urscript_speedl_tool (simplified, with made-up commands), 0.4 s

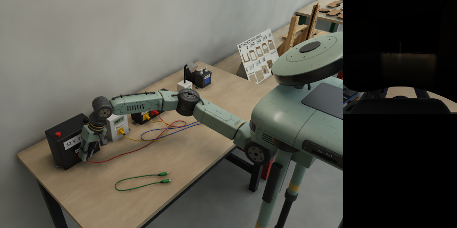R -369 893 943, -39 92 -9, 66 35 67, 25. Base. Camera 1767, 0 59 81, 100 1 0

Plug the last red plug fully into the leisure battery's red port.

speedl(in_tool([-0.059, 0.000, -0.009, 0.01, -0.24, -0.02]), a=5)
rq_move(202)
set_base([-0.001, 0.000, 0.001])
